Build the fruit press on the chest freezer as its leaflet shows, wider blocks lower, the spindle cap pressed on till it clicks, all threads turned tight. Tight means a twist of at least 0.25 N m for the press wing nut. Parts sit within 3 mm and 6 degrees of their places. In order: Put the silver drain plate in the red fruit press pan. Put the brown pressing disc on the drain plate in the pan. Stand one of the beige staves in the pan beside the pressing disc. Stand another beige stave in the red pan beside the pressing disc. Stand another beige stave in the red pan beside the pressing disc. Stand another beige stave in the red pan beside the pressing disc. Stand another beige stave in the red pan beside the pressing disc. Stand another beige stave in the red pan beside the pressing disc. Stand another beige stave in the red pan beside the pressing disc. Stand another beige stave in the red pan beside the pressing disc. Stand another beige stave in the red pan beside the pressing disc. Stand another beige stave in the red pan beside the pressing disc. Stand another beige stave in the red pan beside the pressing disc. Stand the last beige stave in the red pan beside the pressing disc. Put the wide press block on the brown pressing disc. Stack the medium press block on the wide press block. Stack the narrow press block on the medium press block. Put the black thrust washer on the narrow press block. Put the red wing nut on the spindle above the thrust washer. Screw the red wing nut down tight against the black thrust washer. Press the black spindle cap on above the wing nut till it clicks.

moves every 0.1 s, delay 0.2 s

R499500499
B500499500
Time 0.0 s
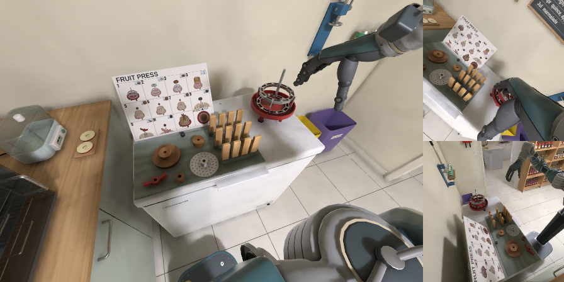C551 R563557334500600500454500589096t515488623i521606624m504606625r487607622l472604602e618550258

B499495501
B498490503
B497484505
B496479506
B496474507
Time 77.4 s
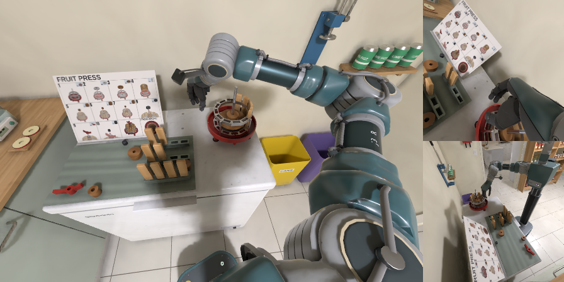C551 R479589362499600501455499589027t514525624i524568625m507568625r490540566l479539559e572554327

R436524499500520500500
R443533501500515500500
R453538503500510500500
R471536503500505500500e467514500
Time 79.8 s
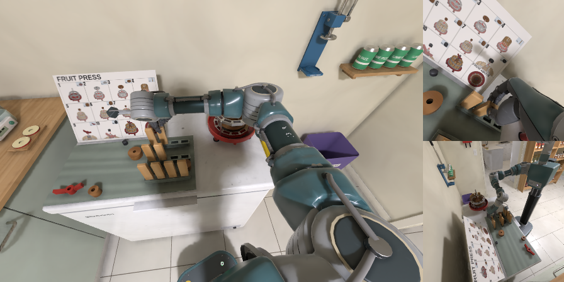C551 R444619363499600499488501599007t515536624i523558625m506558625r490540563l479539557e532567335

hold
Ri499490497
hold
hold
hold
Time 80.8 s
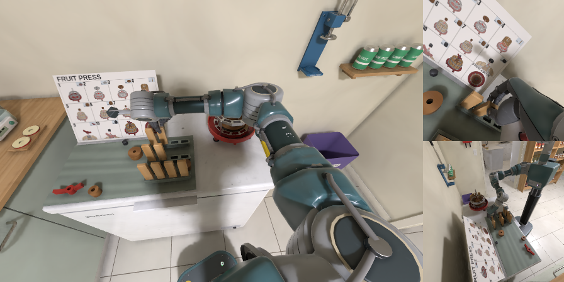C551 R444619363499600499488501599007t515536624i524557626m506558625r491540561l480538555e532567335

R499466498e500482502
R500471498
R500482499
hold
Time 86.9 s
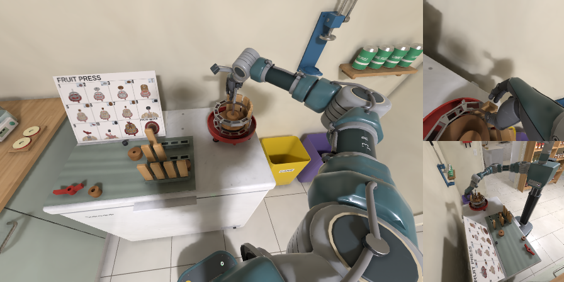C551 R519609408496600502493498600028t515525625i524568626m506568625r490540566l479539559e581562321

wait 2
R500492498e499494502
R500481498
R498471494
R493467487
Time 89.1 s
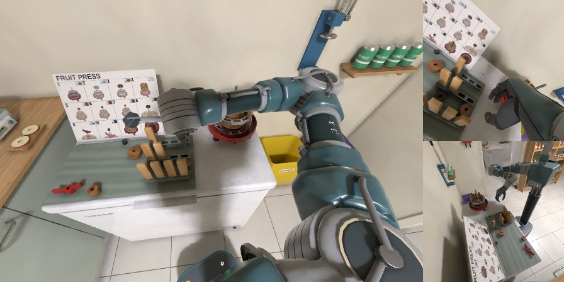C551 R474602328499600500489500599028t515525625i524568626m506568625r490540566l479539560e555559333

R497518493
R499509497
hold
hold
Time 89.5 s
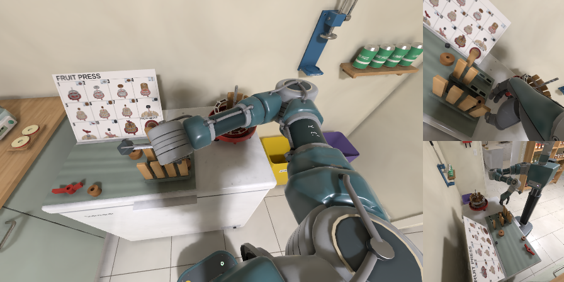C551 R472611324499600499489500599028t515525625i524568626m506568625r490540566l479539560e550564334

hold
R500507499t500506500i500493500m500495500
R501515500501499500500
R501518499i500493499m500495500
R500515499t500505500i500493499m500495500
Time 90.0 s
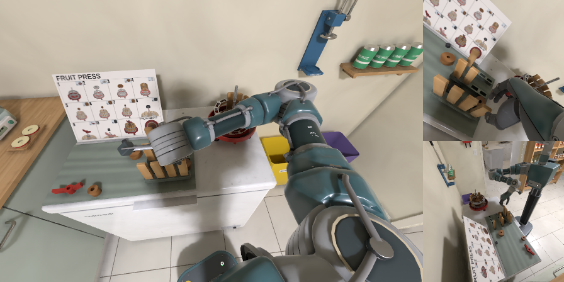C551 R472613324499600499489500599022t515528625i524565626m506566625r490540566l479539560e551566333

R499509498t500505500i500494500m500495500
Rt500505500i500495500m500495500
Rt500500499i500498500m500495500
Ri500500499m500495500
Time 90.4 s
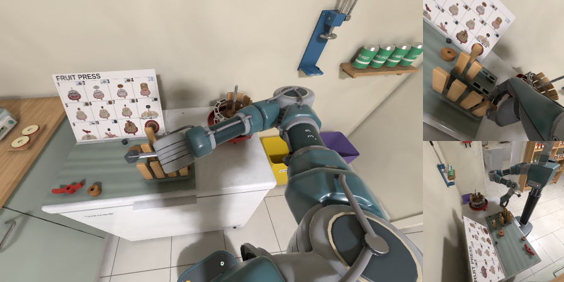C551 R472618324499600500488500599010t515533625i524558626m506559625r490540566l479539560e551569333

Rt500506498i499496499m500498499
Rt501515496i499494498m500498498r500501498l500500498
Rt502521494i498491497m499495496r500500497
Ri498490497m499493496l501500497
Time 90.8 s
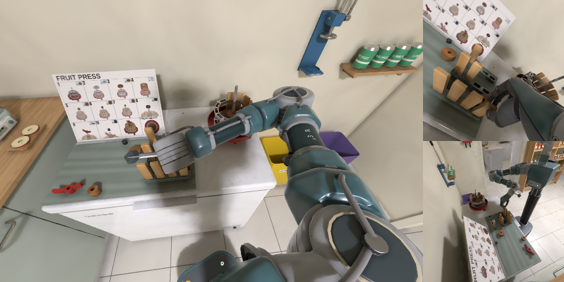C551 R472618324499600500488500599009t515533624i524557626m506557626r490540566l479539560e551569333

Ri498490496m499492496r500500498
Rt502517494l501499498
Rl501499498
Ri498492497
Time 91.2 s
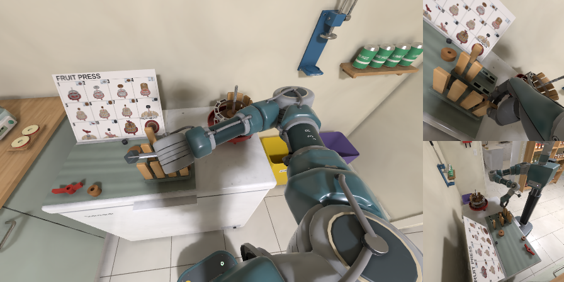C551 R472618324499600500488500599007t515535624i524556626m506558625r490540563l479539557e551569333

hold
hold
hold
hold
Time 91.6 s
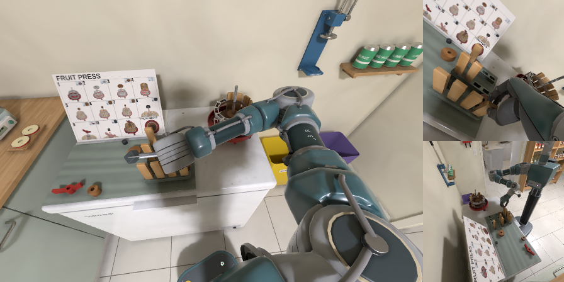C551 R472618324499600500488500599007t515535624i524557626m506558625r490540563l479538555e551569333

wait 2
R499485499
R499470499
R500466498e501478503
R500471498e500477502
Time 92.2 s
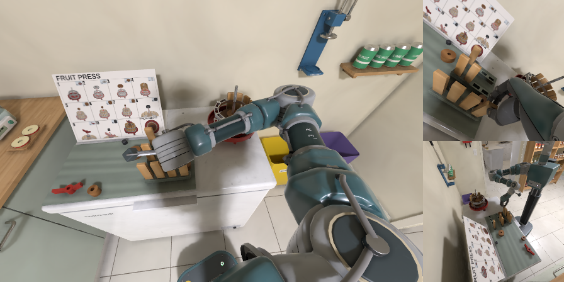C551 R472612324499600500488500599007t515535624i524557626m506558625r490540563l479538555e551566333

R500482499e501483501
Re501493500
hold
R499499499
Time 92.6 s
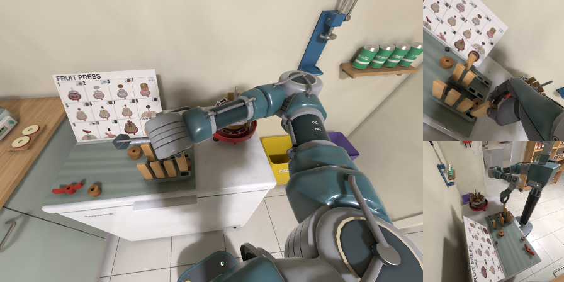C551 R472604324499600500488500599007t515535624i524557626m506558625r490540563l479538555e551559334

R501498500
R510494507500499500500
R521489516500498500500
R536483526501495501500
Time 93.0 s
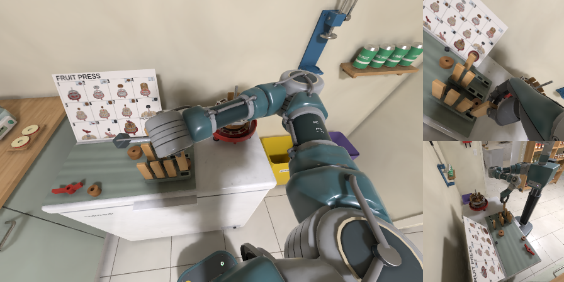C551 R474603326499600500487500599007t515535624i524557626m506558625r490540563l479538555e554558334

R546478534501491501500
R551475539500488501500
R551474541500486501500
R551475541501484500500
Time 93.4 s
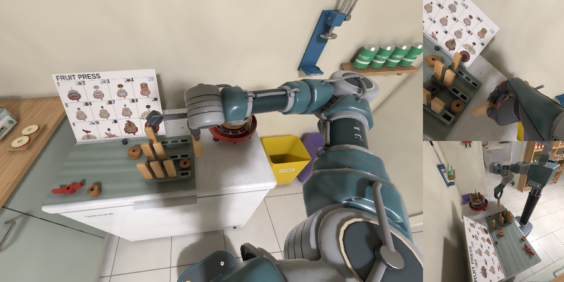C551 R491595340498600500476499597007t515535624i524557626m506558625r490540563l479538555e581555321

R552476540501484500500
R552477541500485501500
R552478541500487501500
R549483539501490501500
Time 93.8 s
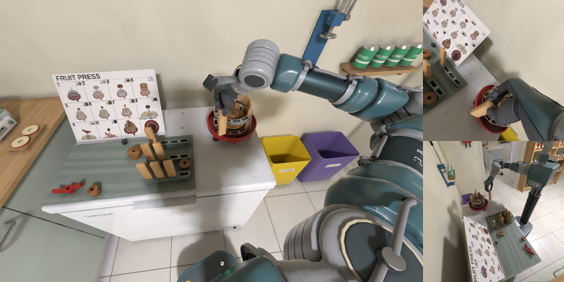C551 R513585358497600500454499589007t515535624i524557626m506558625r490540563l479538555e601553303

R544489534501493500500
R530500522
R515508511
R505508503
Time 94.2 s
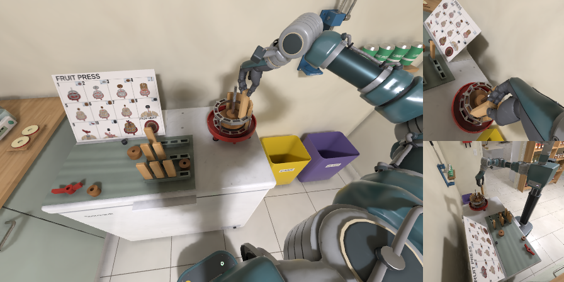C551 R531580373496600500445498583007t515535624i524557626m506558625r490540563l479538555e605553297

R501502499501500500500
R500500498
hold
hold
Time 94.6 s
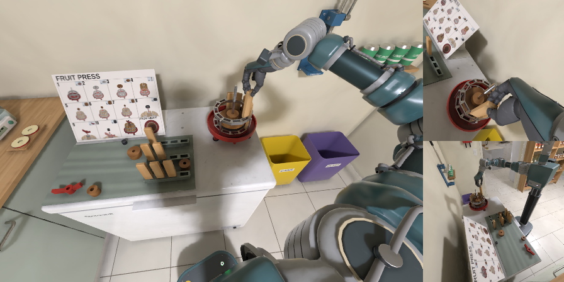C551 R533582374496600501445497583007t515535624i524557626m506558625r490540563l479538555e605553297

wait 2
R499500497
R499502497
R499504497
R499505498
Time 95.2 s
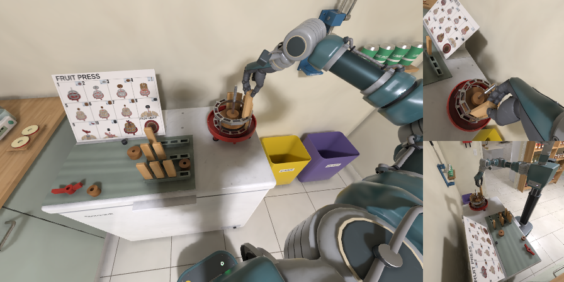C551 R533583374496600501445497583007t515535624i524557626m506558625r490540563l479538555e606553296

R499507499
R500510499
R500516498
R499522498
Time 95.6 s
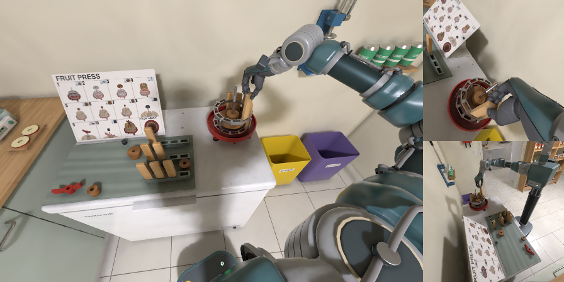C551 R533586374496600501445497583007t515535624i524557626m506558625r490540563l479538555e606554296

R499527499
R499529499
R499527499499500500500
R499522499
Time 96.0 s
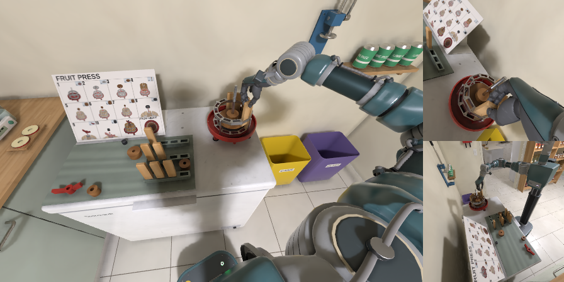C551 R533598374496600500445498583007t515535624i524557626m506558625r490540563l479538555e606554295

R499517498
R500513498
R500507498
hold
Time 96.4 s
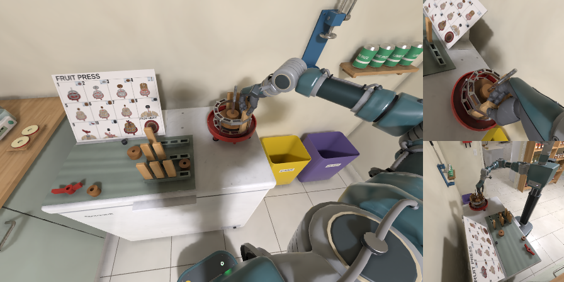C551 R532606374496600499445498583007t515535624i524557626m506558625r490540563l479538555e606555295

hold
Rt502513496i499494498m500494497
R499500499t501504499i500498499m500498499
Rt500499500i500501500m500501500
Rt500499500i500501500m500501500
Rt500498500i500502500m500502500
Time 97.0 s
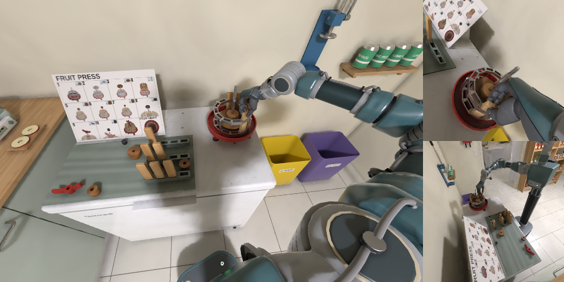C551 R532607374496600499445498583009t515534624i524558626m506559625r490540563l479538555e606555295

Rt500498500i500502500m500502500
Rt500495500i500507500m500505500r500500501l500500501
Rt500493500i499509500m500508500r500500502l500500503
hold
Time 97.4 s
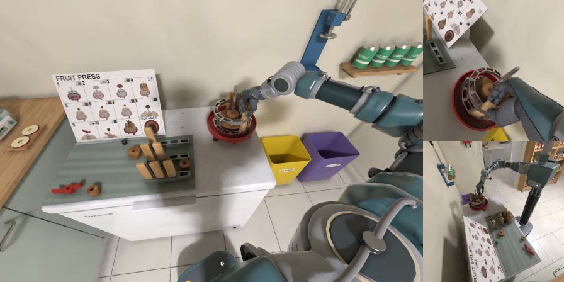C551 R532607374496600499445498583015t514531624i524561626m506562625r490540563l479538555e606555295

Rr500500502l500501503
hold
Rr500500501
hold
